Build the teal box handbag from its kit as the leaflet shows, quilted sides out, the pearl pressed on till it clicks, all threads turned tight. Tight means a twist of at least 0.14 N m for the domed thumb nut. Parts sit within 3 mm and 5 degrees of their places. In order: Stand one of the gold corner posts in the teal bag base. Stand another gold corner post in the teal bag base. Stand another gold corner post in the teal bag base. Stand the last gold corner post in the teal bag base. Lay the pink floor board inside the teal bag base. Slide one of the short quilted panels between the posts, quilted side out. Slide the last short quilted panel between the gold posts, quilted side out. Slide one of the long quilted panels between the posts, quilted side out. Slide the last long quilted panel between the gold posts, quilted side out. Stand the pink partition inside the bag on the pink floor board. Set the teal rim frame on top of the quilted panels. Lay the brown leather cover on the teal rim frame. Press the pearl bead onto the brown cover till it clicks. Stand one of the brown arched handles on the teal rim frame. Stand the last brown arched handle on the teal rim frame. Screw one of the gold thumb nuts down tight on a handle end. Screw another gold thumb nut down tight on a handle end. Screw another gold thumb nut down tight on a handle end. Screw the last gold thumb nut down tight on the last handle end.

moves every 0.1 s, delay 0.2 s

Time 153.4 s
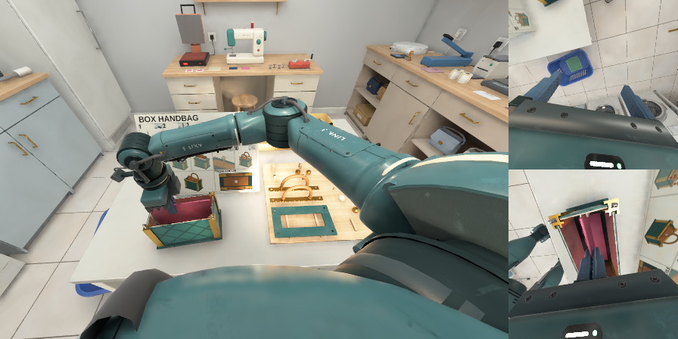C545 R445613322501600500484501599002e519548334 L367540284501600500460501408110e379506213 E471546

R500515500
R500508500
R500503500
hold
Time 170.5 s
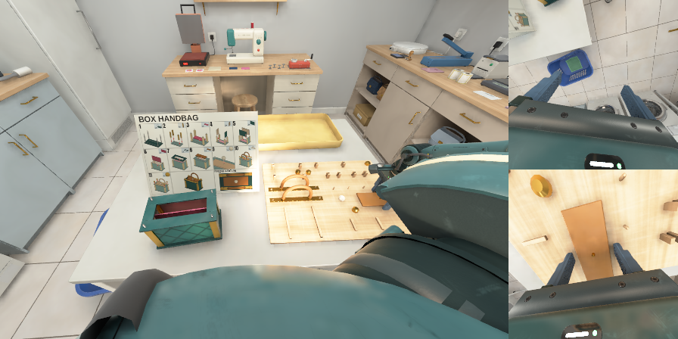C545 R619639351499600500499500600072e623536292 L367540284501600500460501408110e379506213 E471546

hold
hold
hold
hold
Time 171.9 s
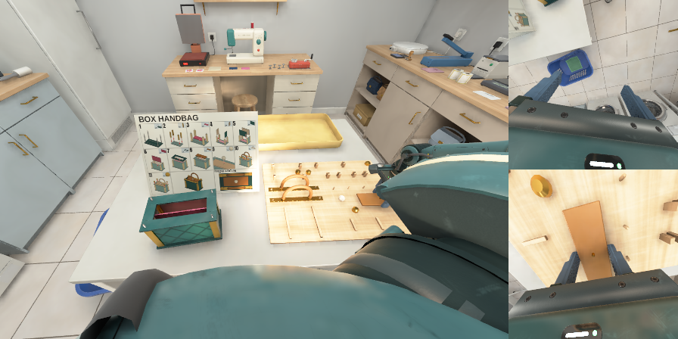C545 R619638351499600500499500600053e623536292 L367540284501600500460501408110e379506213 E471546

R489463502
R480458504
R466456506500499500500
R453456507
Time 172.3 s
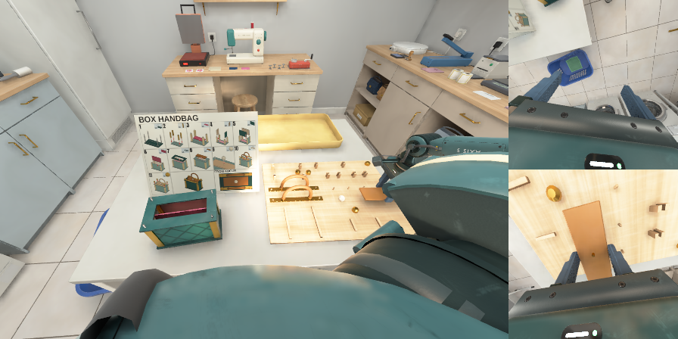C545 R617628351499600500499500600053e625535286 L367540284501600501460501408110e379506213 E471546

R443459507500498500500
R439463507e495505518
R438473505500498500500e492507525
R437484503
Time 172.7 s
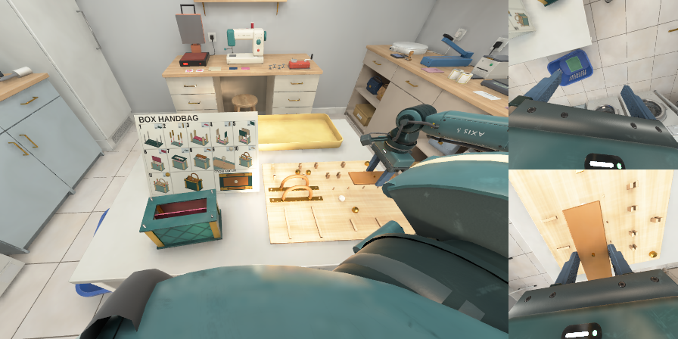C545 R599609353500600501497499600053e625534285 L367540284501600500460501408110e379506213 E471546

R438493502
R439498500499498500500
R439500498
R438500496500498500500
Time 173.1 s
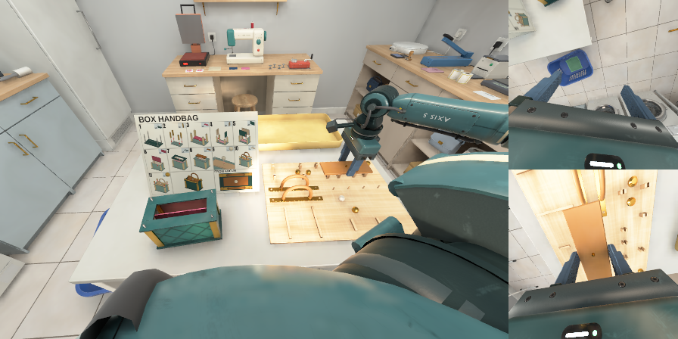C545 R573601355500600501495499600053e621536297 L367540284501600500460501408110e379506213 E471546

R439500495
R440500494500498501500
R440500492
R440500490500499500500e461502535
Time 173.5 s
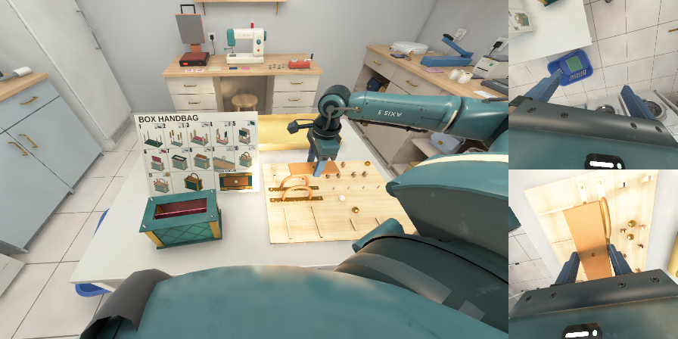C545 R547601354501600500492500600053e610538314 L367540284501600500460501408110e379506213 E471546

R440500489500498500500e456502533
R441499488e452501530
R441500485
R441500484500498501500
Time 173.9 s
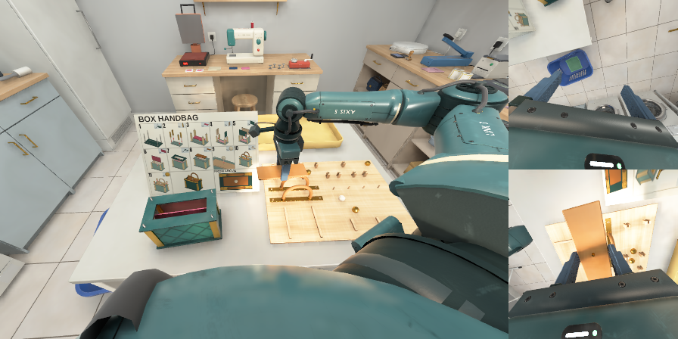C545 R521601350501600500490500600053e593539329 L367540284501600500460501408110e379505213 E471546

R442500482
R442499481500498500500
R442499479
R442500478500499501500
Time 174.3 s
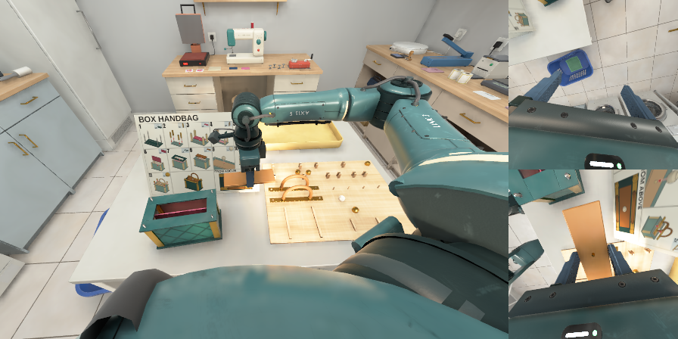C545 R499601344500600500488500599053e571541339 L367540284501600500460501408110e379506213 E471546

R443500476501498501500e441501500
R444500475e442498496
R450499476500499500500
R458500479500499500500
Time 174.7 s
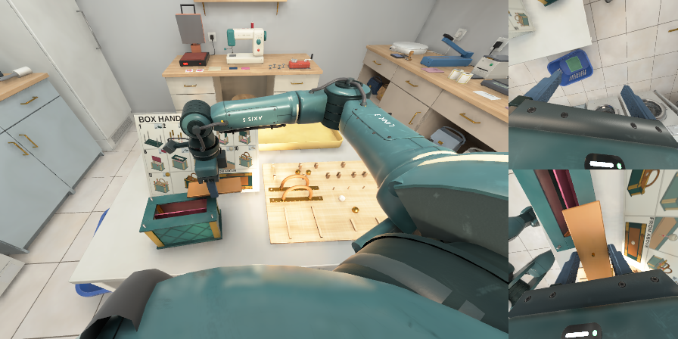C545 R472601333501600500486500599053e546543342 L367540284501600500460501408110e379506213 E471546

R470503485
R481508490500499501500
R492510496
R497510499
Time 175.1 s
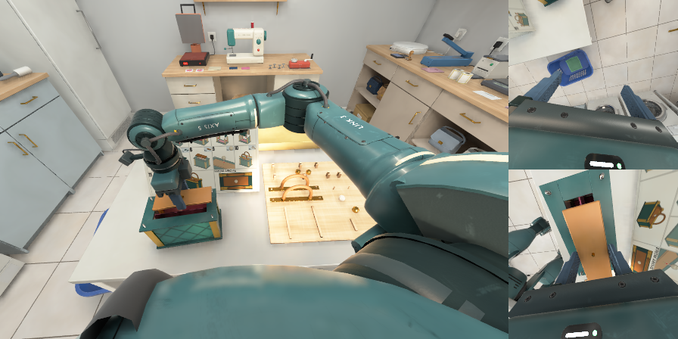C545 R454601324501600500484500599053e527542338 L367540284501600500460501408110e379505213 E471546

R500507500
hold
hold
hold
